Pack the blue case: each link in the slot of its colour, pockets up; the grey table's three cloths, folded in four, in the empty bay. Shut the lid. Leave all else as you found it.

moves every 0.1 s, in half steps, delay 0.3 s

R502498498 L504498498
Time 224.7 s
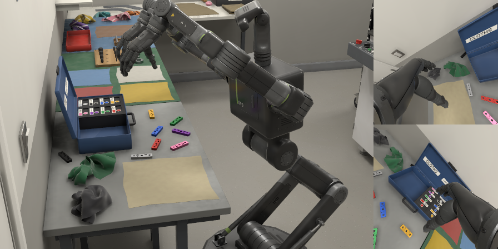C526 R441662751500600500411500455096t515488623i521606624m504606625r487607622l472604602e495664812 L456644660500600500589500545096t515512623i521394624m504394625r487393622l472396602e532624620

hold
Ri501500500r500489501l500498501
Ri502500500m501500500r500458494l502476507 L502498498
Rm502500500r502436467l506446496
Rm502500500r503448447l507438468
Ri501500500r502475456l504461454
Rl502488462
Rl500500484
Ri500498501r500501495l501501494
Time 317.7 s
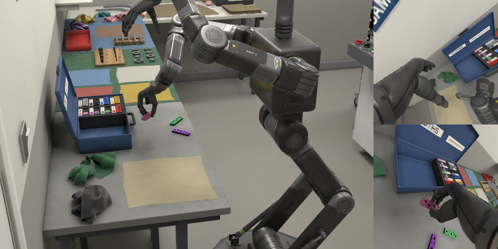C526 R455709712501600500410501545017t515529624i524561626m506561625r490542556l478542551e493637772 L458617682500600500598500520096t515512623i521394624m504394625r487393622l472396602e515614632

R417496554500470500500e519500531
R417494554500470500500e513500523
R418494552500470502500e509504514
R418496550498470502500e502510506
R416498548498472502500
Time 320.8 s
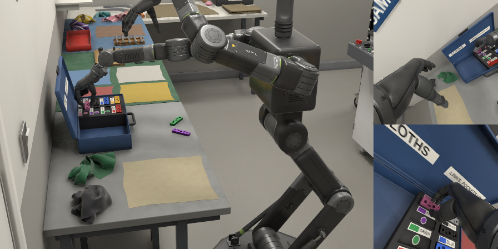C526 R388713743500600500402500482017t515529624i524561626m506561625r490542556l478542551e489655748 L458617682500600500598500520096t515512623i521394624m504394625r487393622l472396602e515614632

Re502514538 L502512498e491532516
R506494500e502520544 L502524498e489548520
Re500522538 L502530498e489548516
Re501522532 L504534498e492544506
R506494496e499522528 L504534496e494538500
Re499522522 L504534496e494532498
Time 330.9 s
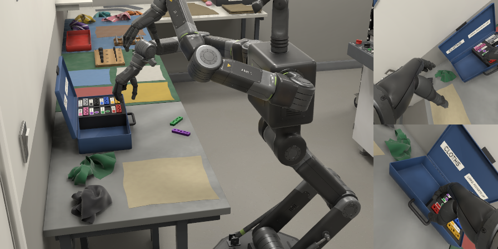C526 R435705738499600501415500447040t515519624i523574626m506574625r490540566l479539560e513663803 L458631683500600500598500520096t515512623i521394624m504394625r487393622l472396602e512631633

R596522466500474498500
R594522466500474498500
R594524464500474500500
R596524466500474500500
R596524466500474498500
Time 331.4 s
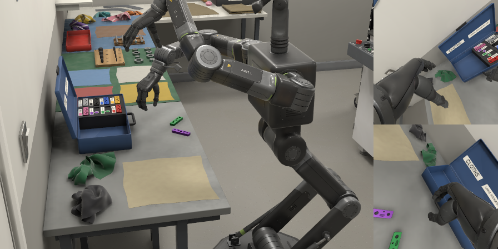C526 R460711730499600500429500430040t515519624i523574626m506574625r490540566l479539560e522664811 L458630683500600500598500520096t515512623i521394624m504394625r487393622l472396602e512631633

R585528470500478498500
R573532473500480500500
R551538482500486500500
R531542489500492498500
R512538495e498506498
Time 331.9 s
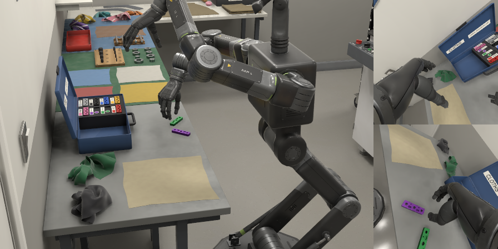C526 R483717722500600500446500416040t515519624i523574626m506574625r490540566l479539560e527665814 L458630682500600500598500520096t515512623i521394624m504394625r487393622l472396602e512631633

R506528496e498504498
R502512498e500500500
hold
hold
hold
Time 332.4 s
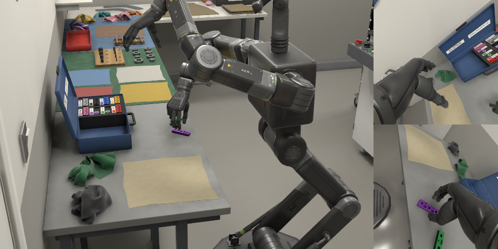C526 R490727720500600500452500412040t515519624i523574626m506574625r490540566l479539560e528667814 L458630683500600500598500520096t515512623i521394624m504394625r487393622l472396602e512631633

hold
R500498498
hold
R500498498
hold
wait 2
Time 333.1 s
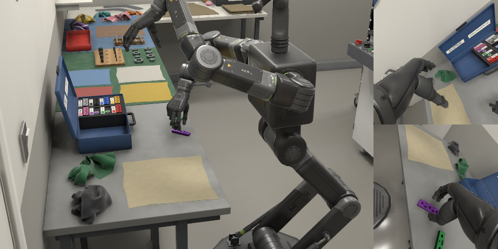C526 R490728720500600500452500412040t515519624i523574626m506574625r490540566l479539560e527667814 L458631683500600500598500520096t515512623i521394624m504394625r487393622l472396602e512631633

R502508498
R502518498
R500526500
R500528500498500502500
R500522498
R502516498
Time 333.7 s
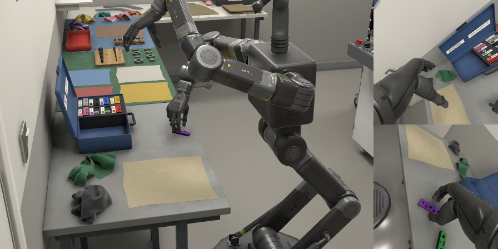C526 R490730720500600500452500412040t515519624i523574626m506574625r490540566l479539560e527668813 L458631682500600500598500520096t515512623i521394624m504394625r487393622l472396602e512631633

hold
hold
hold
Rt500504500i500496500m500497500
Rt500506500i500494500m500495500
Rm500495500
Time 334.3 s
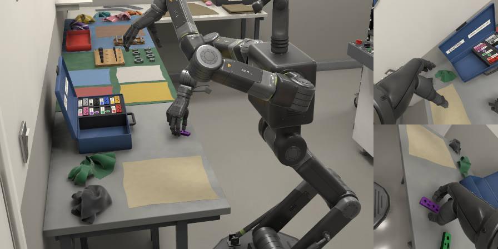C526 R489734720499600499452499412040t515519624i523574626m506574625r490540566l479539560e527670813 L458630683500600500598500520096t515512623i521394624m504394625r487393622l472396602e512631633

R502502500t500505500i500493500m500495500
Rt500505500i500494500m500495500
Ri500493500m500495500
Rt500505500i500493500m500495500
Rt500506500i500493500m500495500
Rt500506500i500493499m500495500
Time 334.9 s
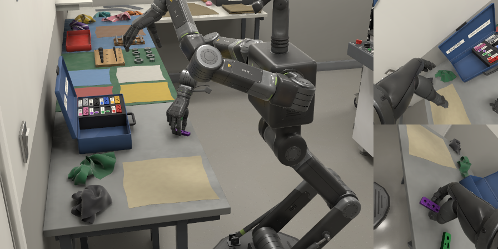C526 R489734720500600499452499412028t515524625i524566626m506567625r490540566l479539560e527670813 L458630683500600500598500520096t515512623i521394624m504394625r487393622l472396602e512631633

Rt500501500i500497499m500495500
Rt500505498i500495498m500498499
Rt501512497i499492498m500496498r500500499l500500499
Rt502518495i498489497m500494496r500500497l500500497
Rt502521494m499492496l501500497
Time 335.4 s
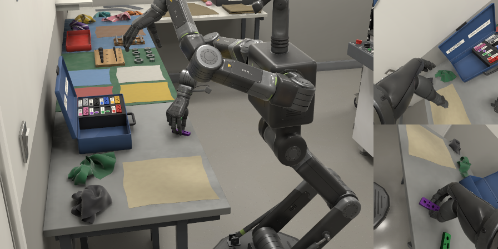C526 R489734720499600499452499412019t515527625i524560626m506561626r490540566l479539560e527670813 L458631682500600500598500520096t515512623i521394624m504394625r487393622l472396602e512631633

Ri498489496r500500497
Rr500500497l501501497
Rm500492497
Ri497489496r500500497
R504502500r500501497l500500498
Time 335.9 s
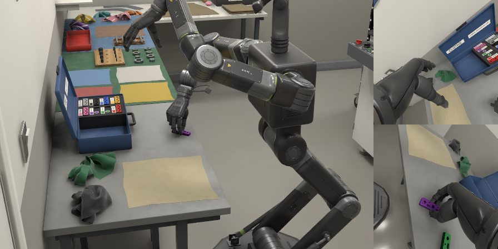C526 R489734720499600499452499412017t514528624i525559626m506560625r490540563l479539556e527670813 L458630683500600500598500520096t515512623i521394624m504394625r487393622l472396602e512631633

hold
R502498500r500501497l500500498
R502490500
R498478500
R494462502502502500500t504520494r499501499l500501499
R480452505502506500500
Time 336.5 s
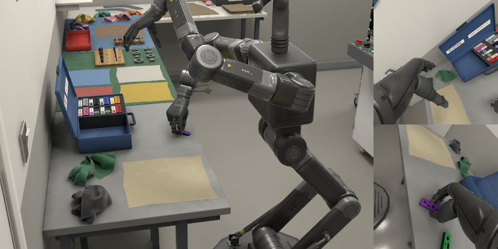C526 R489734720500600499452499412017t514528624i524559626m506560625r490541558l479540553e527670813 L458631682500600500598500520096t515512623i521394624m504394625r487393622l472396602e512631633

R461446510500512500500
R443444515500516500500r500502499l500501499
R431444521500520500500
R423444522500522500500
R421444524500522500500
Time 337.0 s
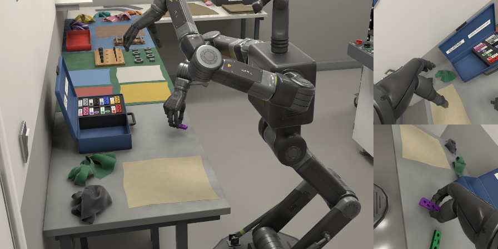C526 R485726721500600500448500414017t515528624i524559626m506560625r490542556l478541551e527667813 L458630682500600500598500520096t515512623i521394624m504394625r487393622l472396602e512631633

R419448524502524500500e477486487
R417460528502526500500e475488485
R413474530502528500500e473494483
R410486532500530502500e473496483
R408490534500530502500e467500476
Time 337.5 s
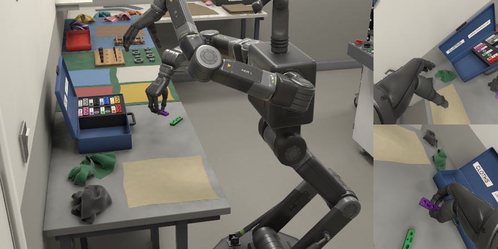C526 R465712727500600500433500426017t515528624i524559626m506560625r490543556l478542550e523664811 L458631683500600500598500520096t515512623i521394624m504394625r487393622l472396602e512631633

R408494534502532502500e467502474
R408492534502532502500
R408492534500532502500
R408494532500530502500
R407498530502528502500
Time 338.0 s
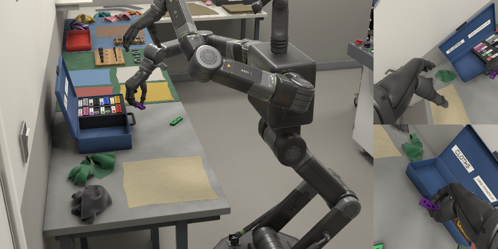C526 R442709735501600500416501445017t515528624i524559626m506560625r490544556l478542550e515663806 L458631683500600500598500520096t515512623i521394624m504394625r487393622l472396602e512631633

R405500526502526502500
R405504520500522502500
R411508514500518502500e453502438
R423512511502514502500e457500438
R442514509502510502500e464502446
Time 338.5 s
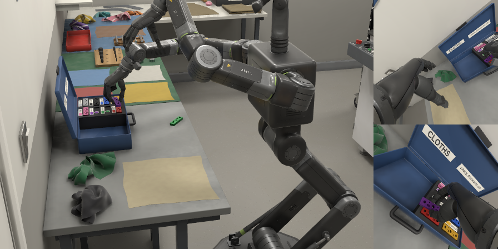C526 R417708743501600500405501469017t515528624i524559626m506560625r490544556l478542550e505664795 L458631683500600500598500520096t515512623i521394624m504394625r487393622l472396602e512631633

R460518504502506502500
R478520501502504502500
R490520500
R496514500
R500506498
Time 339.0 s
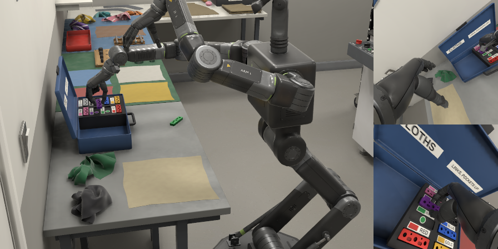C526 R399712746501600500402501480017t515528624i524559626m506560625r490544556l478542550e495665781 L458631682500600500598500520096t515512623i521394624m504394625r487393622l472396602e512631633

hold
hold
hold
hold
hold
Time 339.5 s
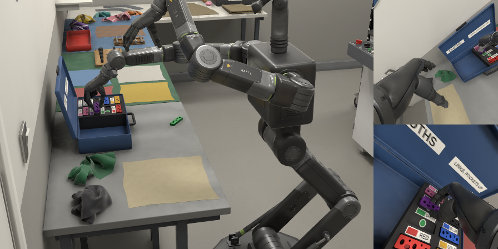C526 R397716746500600501402500480017t515528624i524559626m506560625r490544556l478542550e494666779 L458630683500600500598500520096t515512623i521394624m504394625r487393622l472396602e512631633

R504496498
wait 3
R502502498498502500500
R502508498
R502512498500502500500
R502510498500502500500
R502506498
hold
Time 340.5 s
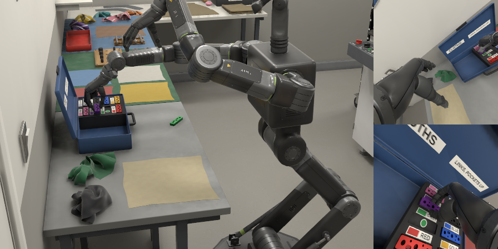C526 R397717746500600500402500481017t515528624i524559626m506560625r490544556l478542550e494667779 L458631683500600500598500520096t515512623i521394624m504394625r487393622l472396602e512631633

hold
Rt502515496i499492497m499494497
Rt501505499i500497499m500498499
Rt500499500i500501500m500501500
Rt500499500i500501500
Rt500499500i499502500m500502500
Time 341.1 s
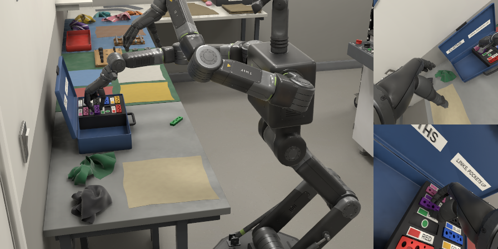C526 R397719746500600499402500482017t515528625i524559626m506560625r490544556l478542550e494668778 L458630682500600500598500520096t515512623i521394624m504394625r487393622l472396602e512631633

Rt500498500i500503500m500503500
Rt500495500i500508500m500507500r500499501l500499501
Rt500494499i500513499m500508500r500499502l501497503
Rt500498500i500513499r500499505l500499504
Rt500501500r500497505l501499503
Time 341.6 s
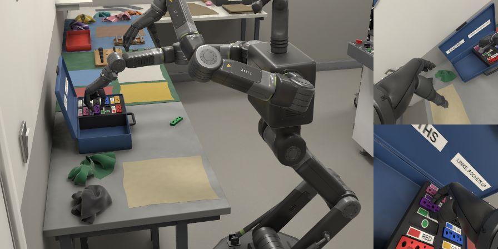C526 R397719746500600499402500482022t515525625i523561626m506562625r490544556l478542550e494668778 L458631682500600500598500520096t515512623i521394624m504394625r487393622l472396602e512631633

Ri500500501r500498506l501500506
Rt501503499i500501500r500499506
Rt501507499i500498500m500498500r500500503
Rt500501500i500496500m500501500r500500502l500500502
Ri500496500m500501500
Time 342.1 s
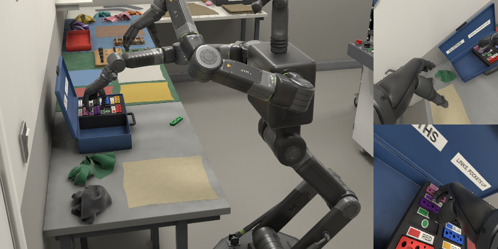C526 R397719746500600500402500482036t515522625i524575625m506570625r490540562l479540555e494668778 L458631683500600500598500520096t515512623i521394624m504394625r487393622l472396602e512631633

Rm500501500
R502492498
R502482498
R506470502
R514460511500502502500
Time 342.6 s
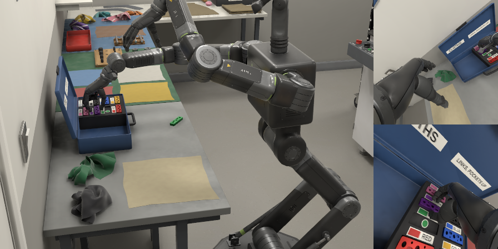C526 R397719746500600500402500482032t515524624i524570625m506571625r490540566l479539560e494668778 L458631683500600500598500520096t515512623i521394624m504394625r487393622l472396602e512631633

R521456519
R527456525502504500500
R527462525
R521472519
R514484511500502498500
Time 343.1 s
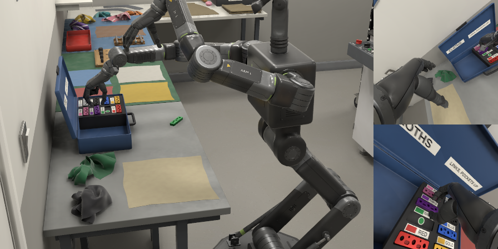C526 R399712748500600499401499483032t515524624i524570625m506570625r490540566l479539560e496665782 L458631682500600500598500520096t515512623i521394624m504394625r487393622l472396602e512631633

hold
R504494500
hold
hold
R518496499500502502500t500497500i500503500m500503500
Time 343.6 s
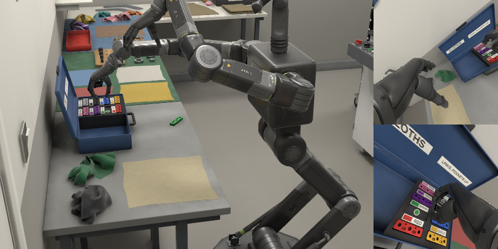C526 R403707753500600500401500485032t515524624i524570625m506570625r490540566l479539560e499663787 L458631683500600500598500520096t515512623i521394624m504394625r487393622l472396602e512631633

R536494498500506502500t500496500i500504500m500504500
R556494499500510500500e532494542
R570492499500512500500e536490546
R586490498500514500500e546490552
R598490496500516498500
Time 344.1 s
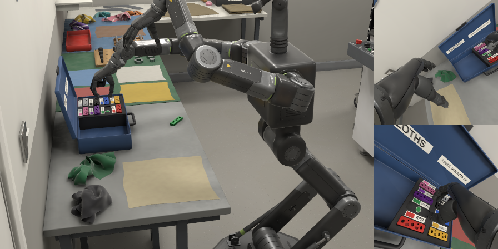C526 R407706753499600500401499488038t515521624i524573625m506573625r490540566l479539560e501663790 L458631682500600500598500520096t515512623i521394624m504394625r487393622l472396602e512631633

R604492497500518498500
R604494497500518498500
R602504495500520498500
R601512491500524498500
R601522489500526498500
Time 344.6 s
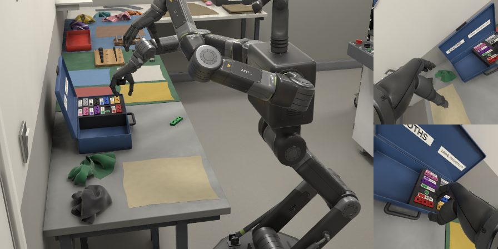C526 R430705753499600500400499502040t515520624i524574625m506574625r490540566l479539560e513661804 L458631683500600500598500520096t515512623i521394624m504394625r487393622l472396602e512631633

R601526487500526498500
R599528487502526498500
R599530485502526498500e517498513
R599530485500526498500e514502509
R599530487500526498500e508510502
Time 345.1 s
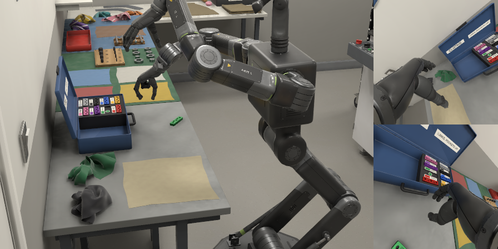C526 R455709752499600500403499523040t515520624i524574625m506574625r490540566l479539560e523662811 L458631682500600500598500520096t515512623i521394624m504394625r487393622l472396602e512631633

R593532486502524498500e498512498
R579536488502520498500
R554542490500514498500
R532546493500508498500
R514540497
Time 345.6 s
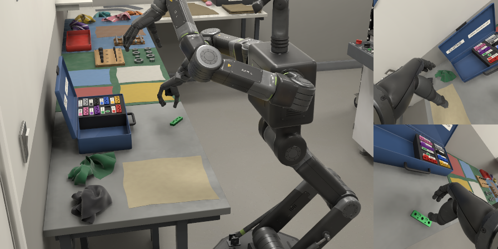C526 R479718749499600500410499543040t515520624i524574625m506574625r490540566l479539560e526664813 L458631683500600500598500520096t515512623i521394624m504394625r487393622l472396602e512631633

R506530498
R502514498
hold
R502498498
hold
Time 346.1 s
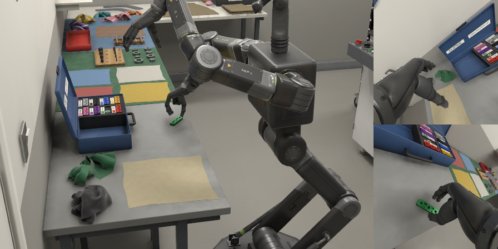C526 R485727748500600500412500548040t515520624i524574625m506574625r490540566l479539560e525668812 L458631683500600500598500520096t515512623i521394624m504394625r487393622l472396602e512631633

hold
hold
hold
R500498500
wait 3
R502506498500502500500
R500518498
R500526498
R500528498
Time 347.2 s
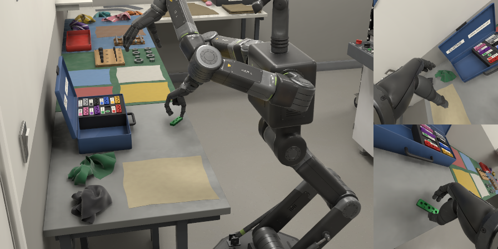C526 R484728748500600500412500548040t515520624i524574625m506574625r490540566l479539560e525668812 L458631683500600500598500520096t515512623i521394624m504394625r487393622l472396602e512631633

R502522498500500502500
R502514498
hold
hold
hold
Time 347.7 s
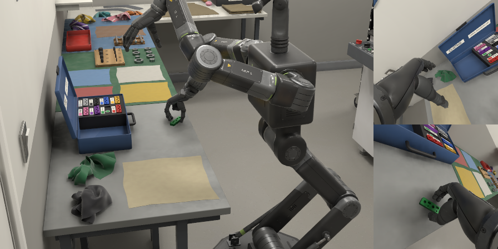C526 R484734748500600500413500549040t515520624i524574625m506574625r490540566l479539560e524670811 L458631683500600500598500520096t515512623i521394624m504394625r487393622l472396602e512631633

Rt500504500i500498500m500497500
Rt500506500i500496500m500495500
Ri500496500
Rt500505500i500496500m500495500
Rt500505500i500496500m500495500
Rt500505500i500496500m500495500
Rt500505500i500496500m500495500
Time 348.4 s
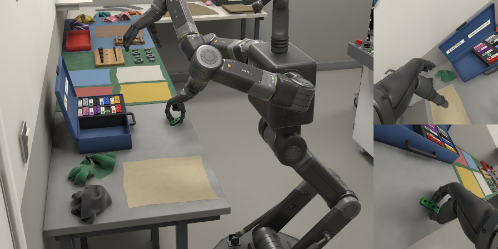C526 R484735748500600500413500549032t515524625i524571625m506570625r490540566l479539560e524671811 L458631682500600500598500520096t515512623i521394624m504394625r487393622l472396602e512631633

Rt500505500i500496500m500495500
Rt500506500i500496500m500495500
Rt500501499i500496500m500500499
Ri500496500m500501499
Rt501507499i500499500m500497499
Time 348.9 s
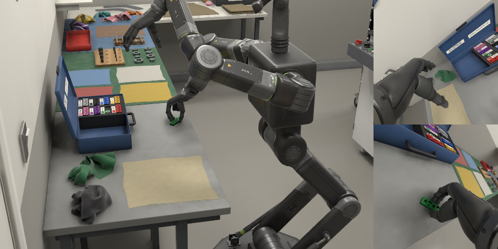C526 R484734748500600500413500549021t515528625i524565625m506563625r490540566l479539560e524671811 L458630682500600500598500520096t515512623i521394624m504394625r487393622l472396602e512631633

Rt501514497i499497499m500494499r500500498l500500498
Rt502520495i499495498m499491498r500500497
Rt502521493i499492497m499490496l501500497
Rt502519494r500500497
Rr500500497l501501498
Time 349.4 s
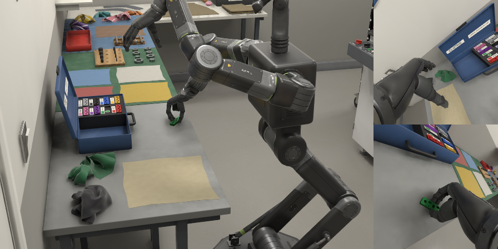C526 R484734748500600500413500549019t515529625i524563626m507562625r490540565l479539559e524671811 L458630683500600500598500520096t515512623i521394624m504394625r487393622l472396602e512631633

Rt501519494l500500498
Rr500500497l500500498
hold
R502496498r500501497l500501498
R502488498
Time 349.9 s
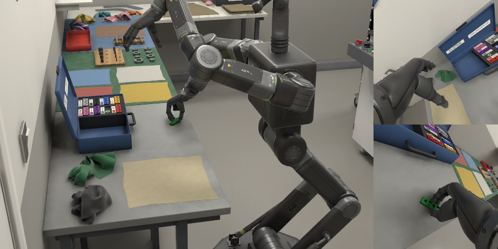C526 R484734748500600500413500549017t515531625i524563625m506562625r490540560l479540555e524671811 L458631683500600500598500520096t515512623i521394624m504394625r487393622l472396602e512631633

R498476498
R492462500500498500500r500501498l500501498
R478450499500494500500
R460446500500490500500
R442442499500486500500r499502499
R430440501500482500500
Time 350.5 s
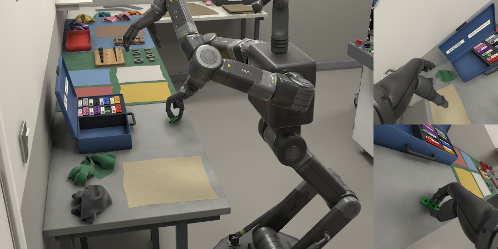C526 R483731748500600500413500548017t515530625i524562625m506562625r490541557l478541553e524669811 L458631683500600500598500520096t515512623i521394624m504394625r487393622l472396602e512631633

R422440500500480500500e492476498
R416442502500478502500e490478496
R416452502500476502500e486484491
R410464502500474502500e482490489
R408478502500470500500
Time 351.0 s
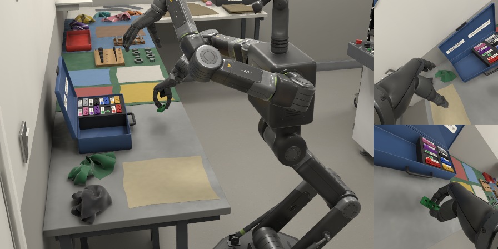C526 R468717749501600500407501537017t515530625i524562625m506562625r490543556l478541551e524664812 L458631683500600500598500520096t515512623i521394624m504394625r487393622l472396602e512631633

R404486500500468500500
R402492502500468502500
R402494502500468502500
R402498502500470502500
R404502498500472502500
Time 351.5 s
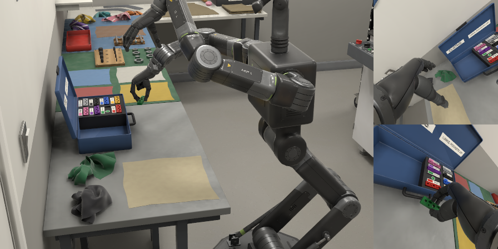C526 R445709749501600500401501513017t515530625i524562625m506562625r490543556l478541551e518662808 L458631683500600500598500520096t515512623i521394624m504394625r487393622l472396602e512631633

R410508498500476502500e452502454
R422512496500482502500t501518494m500489495
R440516499500488502500
R460520498500492502500
R478522499500494502500
